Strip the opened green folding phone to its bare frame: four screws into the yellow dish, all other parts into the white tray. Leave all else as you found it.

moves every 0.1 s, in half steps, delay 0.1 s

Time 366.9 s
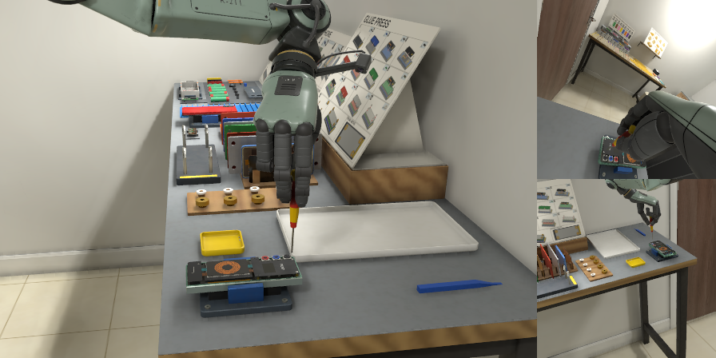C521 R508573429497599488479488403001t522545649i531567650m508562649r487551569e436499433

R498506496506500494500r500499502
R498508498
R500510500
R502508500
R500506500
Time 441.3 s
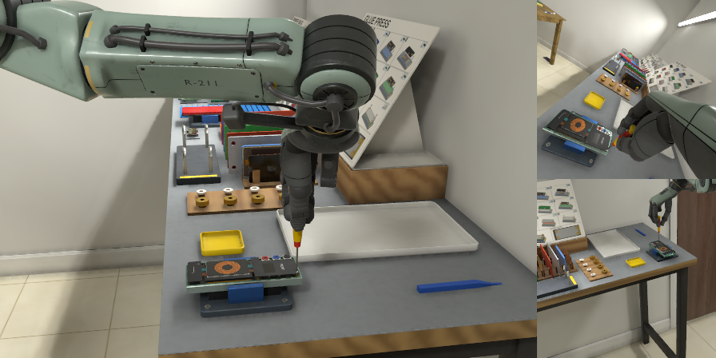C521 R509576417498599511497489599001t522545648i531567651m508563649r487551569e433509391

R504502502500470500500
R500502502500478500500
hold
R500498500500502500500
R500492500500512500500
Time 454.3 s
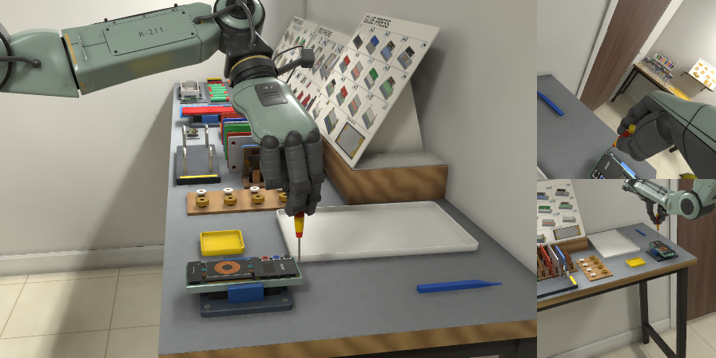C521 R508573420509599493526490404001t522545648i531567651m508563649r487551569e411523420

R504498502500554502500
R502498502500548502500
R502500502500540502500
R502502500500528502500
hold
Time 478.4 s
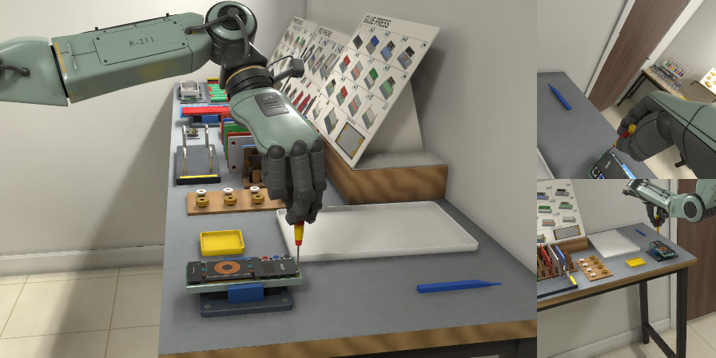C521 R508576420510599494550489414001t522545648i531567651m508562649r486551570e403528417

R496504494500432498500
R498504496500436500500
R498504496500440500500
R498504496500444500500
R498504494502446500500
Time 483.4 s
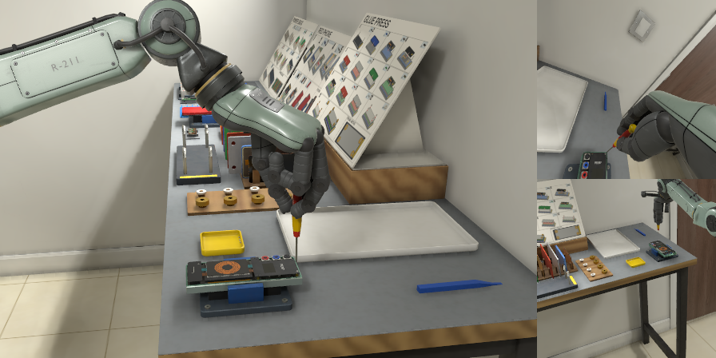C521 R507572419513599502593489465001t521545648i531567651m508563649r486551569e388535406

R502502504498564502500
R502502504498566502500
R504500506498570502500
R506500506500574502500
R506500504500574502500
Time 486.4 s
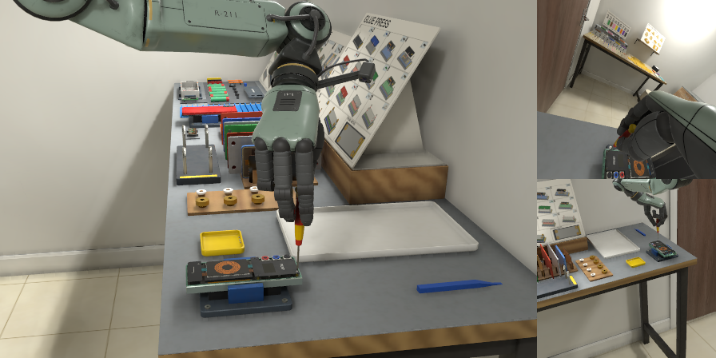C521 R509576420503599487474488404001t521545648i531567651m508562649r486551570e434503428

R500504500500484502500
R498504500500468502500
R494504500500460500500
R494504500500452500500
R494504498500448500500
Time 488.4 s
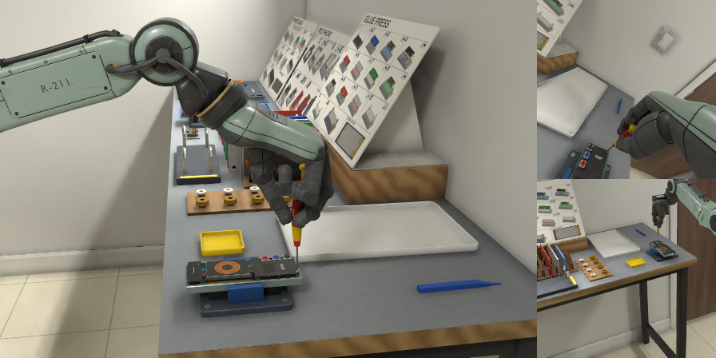C521 R508576419512599506599488506001t522545649i531567651m508562650r486551569e386536402

R502502494502446500500
R502502494500442500500
R504502496502440500500
R504502496502438502500
R504502496500434502500
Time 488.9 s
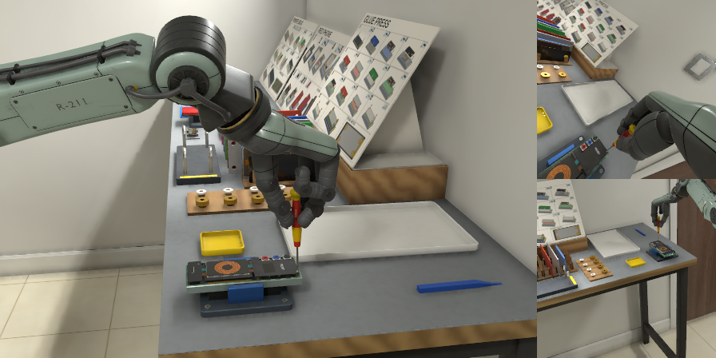C521 R508576418508599511583488555001t522545649i531567651m508562650r486551569e396533397

R504502496500430502500
R506502498502430502500
R506502498502438502500
R504502500500446500500
R502502500500450500500
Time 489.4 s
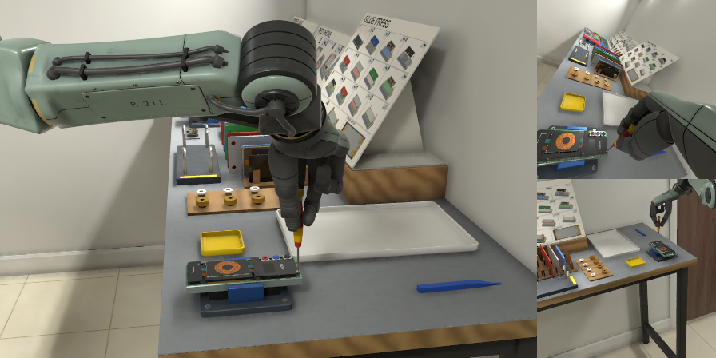C521 R509576417499599513535488593001t522545649i531567651m508562650r486551569e419521392

R502502500500452502500
R504502500500458502500
R504502502498464502500
R502500502498468500500
R500500502500478500500
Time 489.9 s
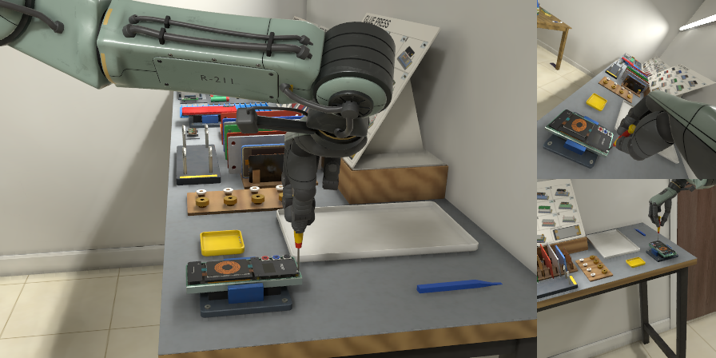C521 R510576417494599512494488599001t522545649i531567651m508562649r486551569e437504391

R500500500500490500500t500505498m500501500
R500496500500502500500t499504499i499494498r500500501
R500490500500512500500
R500488500500522500500r500499502
R498492500500530500500
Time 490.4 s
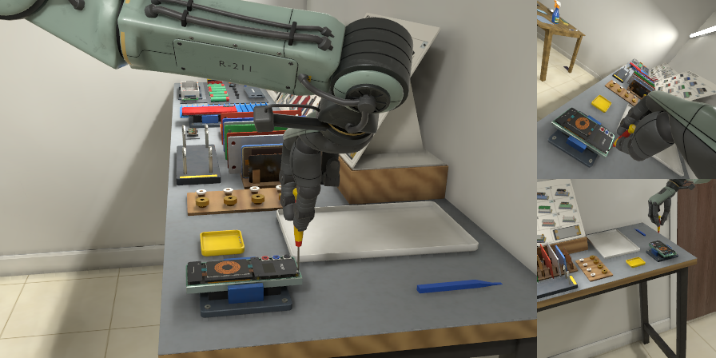C521 R510575417493599511487488598002t521544649i531567651m508563649r486551570e440501391

R494496500500536500500
R496498500500540500500t501505498
R496498500500540500500t501506498i498494498r500500499
R496496500500544500500m500499500r500501499
R496496500500554500500r500501498
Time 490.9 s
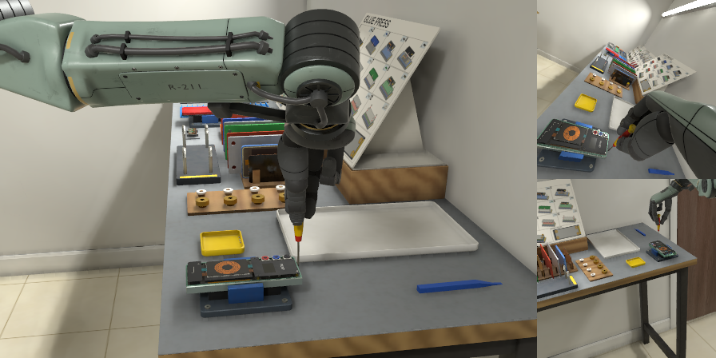C521 R509574417497599513521488597001t521545649i532567651m508563650r486550571e425516391

R494496500500560500500
R494496502500562498500
R496498504500562498500
R496500504500562498500
R496500504500564500500
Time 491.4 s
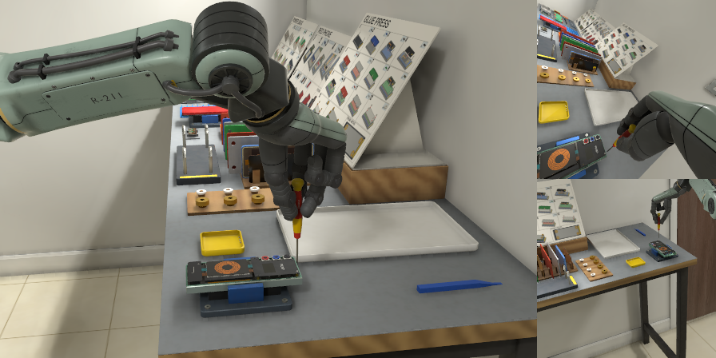C521 R508573417504599512569488571001t521545649i531567651m508563650r486551569e404529395

R496500504500562500500
R498500506498558498500
R498502506498554498500
R498502504498552500500
R500502504498554500500
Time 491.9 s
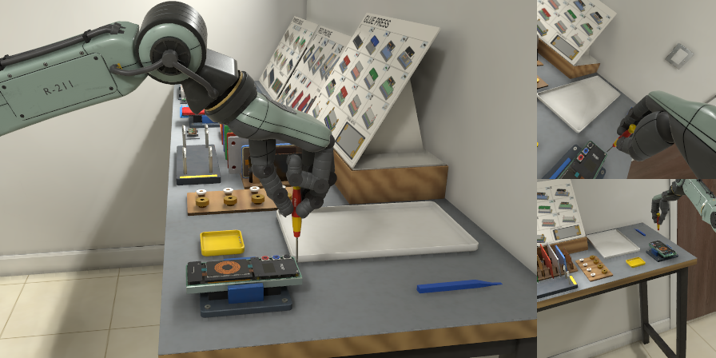C521 R508572418510599509597488522001t521545649i531567651m508563650r486551569e389535400

R500500506498554500500
R500502506498554500500
R500502504498554500500
R500502504498554500500
R502502506498558502500
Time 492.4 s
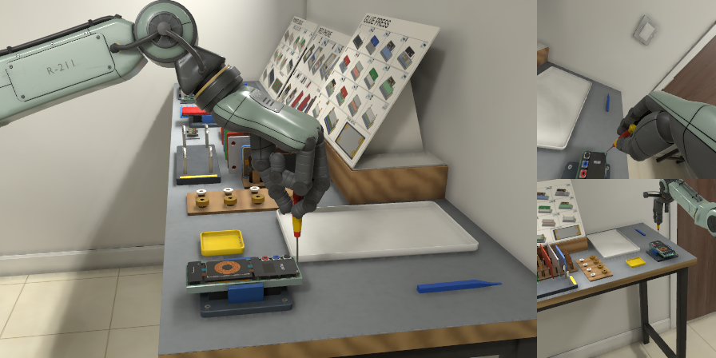C521 R507572419513599503595488471001t521545649i531567651m508563650r486551569e387535405

R504500506498562502500
R504500506498564502500
R504500506498566502500
R504500506498570502500
R504500506498572502500
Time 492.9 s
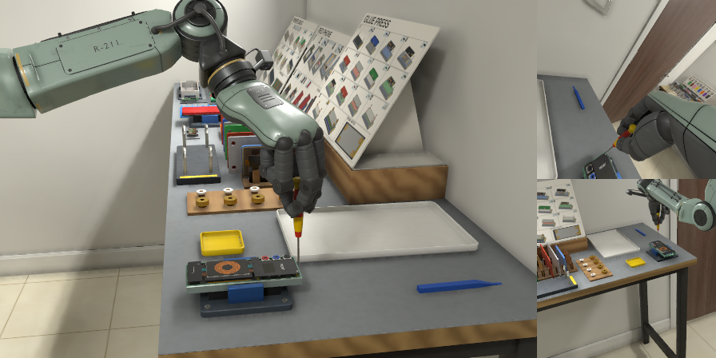C521 R508573420513599495562488423001t521545649i531567651m508563650r486551569e398531414

R504500504500570502500
R504500504500560504500
R504498502500554504500
R504498500500552502500
R504498500500548502500
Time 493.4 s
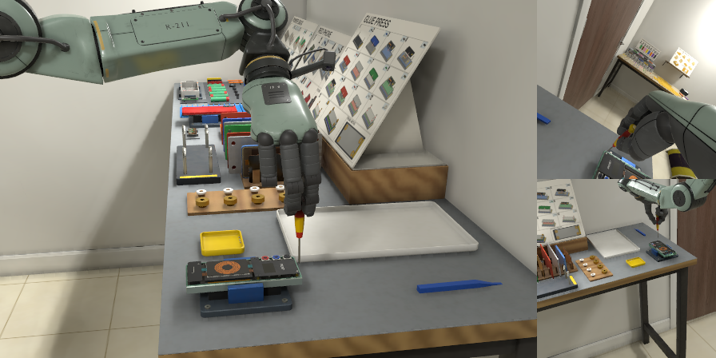C521 R509573420507599489506488401001t521545649i531567651m508563650r486551569e419518424

R502500502500540502500
R502502502500530502500
R500502500500516502500
hold
Rt501505499
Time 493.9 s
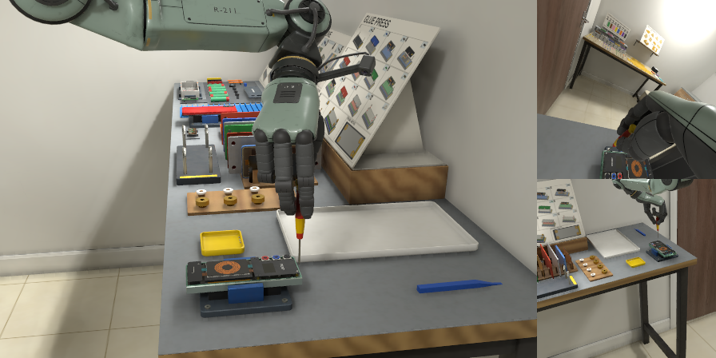C521 R509573421502599487474488404001t521545649i531567651m508563650r486551569e433504428

Rt500504499m500501500r500500501
Rr500499502
hold
R500502500
R500508498502500500500
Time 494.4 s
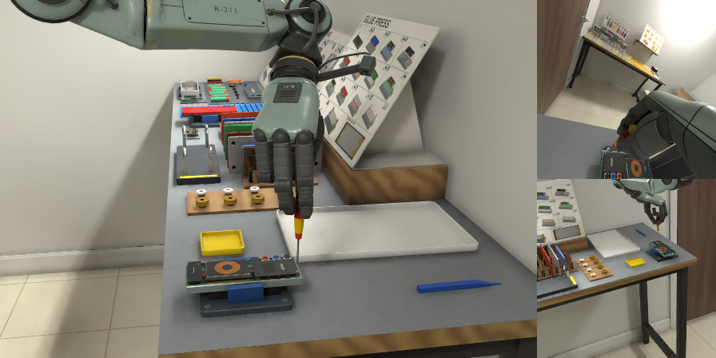C521 R509573420502599487474488404002t521544649i531567651m508563649r486550571e433504428

R500512498504500500500
R500512498
R500510500
R500506500
hold
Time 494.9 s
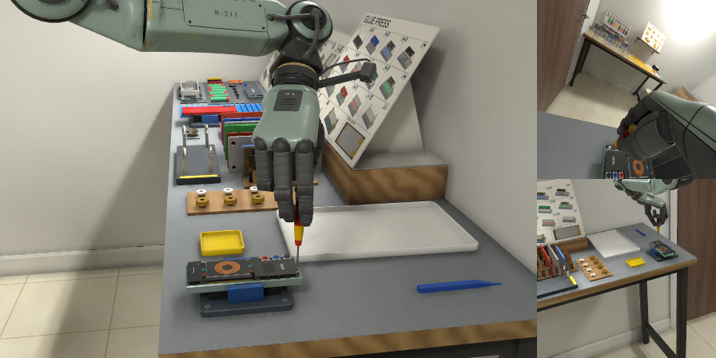C521 R509576420502599489474489404001t521545649i531567651m508563649r486550571e434503428

Rt501505499
Rm500499500
Rt501506498r500501499
hold
Ri499493498r500501498
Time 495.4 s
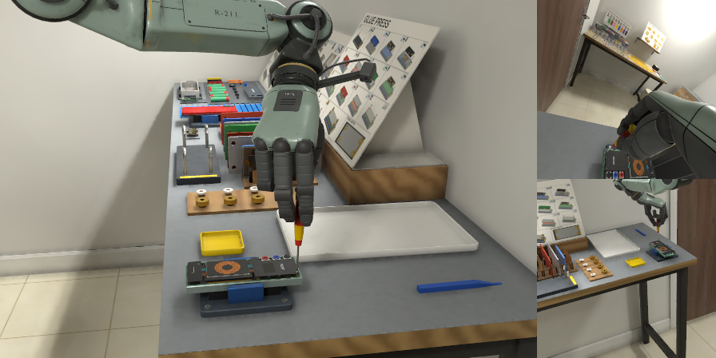C521 R509576420502599489474489404001t521545649i531567651m508563649r486550571e434503428

R500504500500496500500
R498504500500482500500
R496504500500468500500
R496504500500456500500
R494504500500448500500
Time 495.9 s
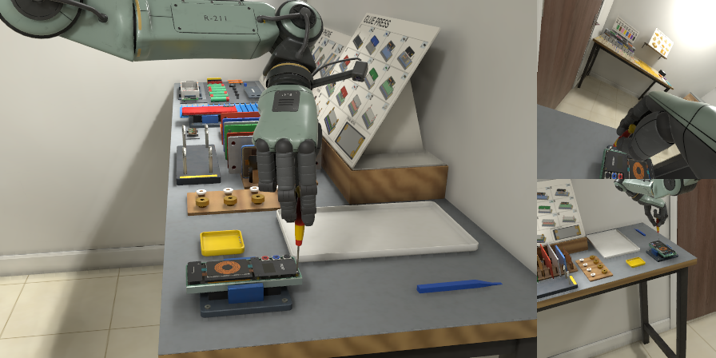C521 R509576420503599489486490401001t521544649i532566651m508562649r486551569e428510426

R494504498500446500500
R496504498500444500500
R496504498500436500500
R494504496500426500500
R494504496500424498500
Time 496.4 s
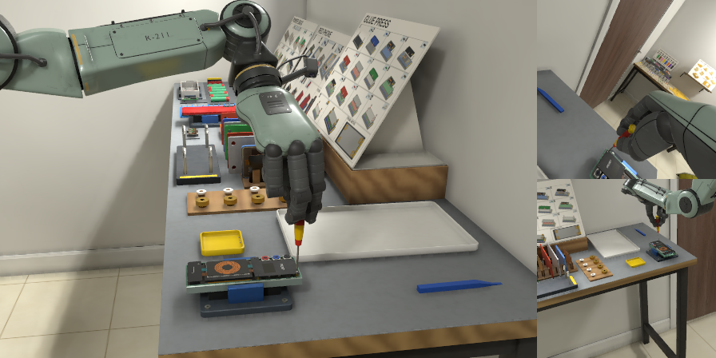C521 R509576420508599492539490408001t521544649i532566651m508562649r486551569e409525419

R494504496500428498500
R496504496500432498500
R498504494500434498500
R498504494500438500500
R498504496502444500500
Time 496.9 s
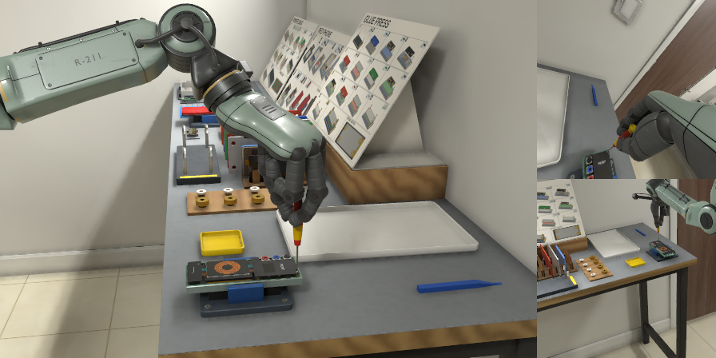C521 R508576419511599499587489452001t521544649i532566651m508562649r486551569e391534408

R498504496502446500500
R498504496500446498500
R500504496500446498500
R500504496502446500500
R500504496502446500500
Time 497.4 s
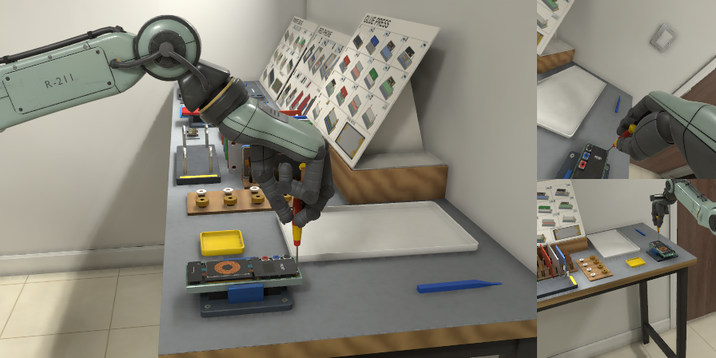C521 R508576419511599504599489502001t521544649i532566651m508562649r486551569e387535403

R502504496500446500500
R502504496500444500500
R502504496502440502500
R502504496502440502500
R504504496500436500500
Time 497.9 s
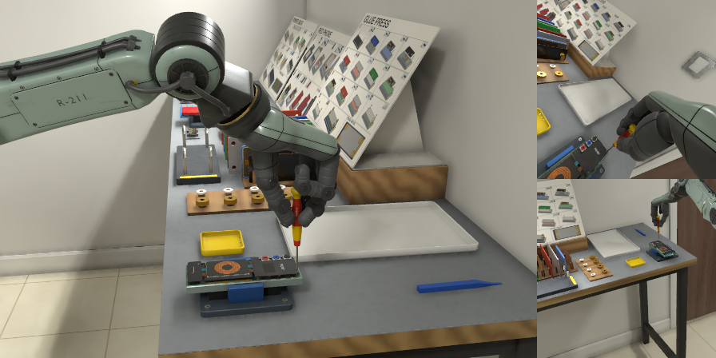C521 R508576418507599509585489552001t521544649i532566651m508562649r486551569e396533398

R504504498500428502500
R504504498502426502500
R506504498502432502500
R504504498500442502500
R502504500500448502500
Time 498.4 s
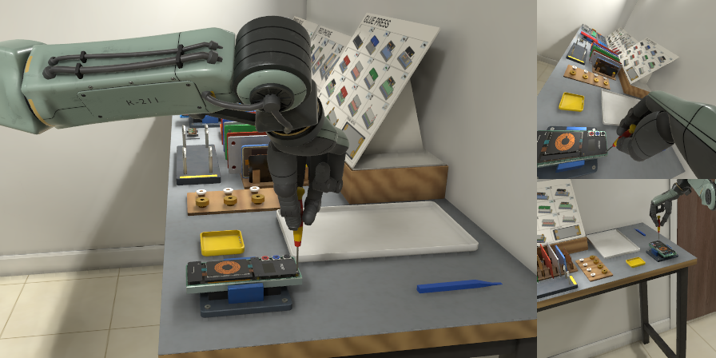C521 R509576417500599512537489592001t521545648i532566651m508562649r486551569e418521392

R502504502500450500500
R502504502500454500500
R502504502500460502500
R502504502498466502500
R500502500498478500500
